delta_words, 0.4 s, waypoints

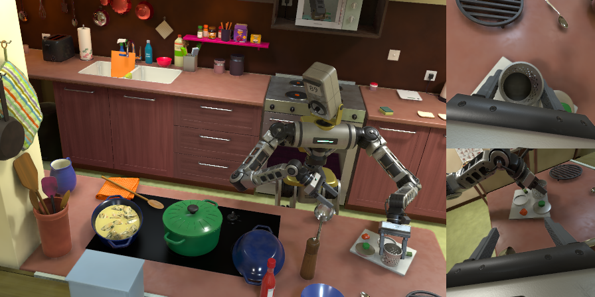R 517 979 1460, 80 47 -38, -42 0 -91, 90. L 720 1083 1250, -15 77 -63, -97 1 24, 69. Base. Camera 1131, 3 46 89, 100 -6 0

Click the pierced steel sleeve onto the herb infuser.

R right 0 L up 4 tipaway 0 close 19 B500500500
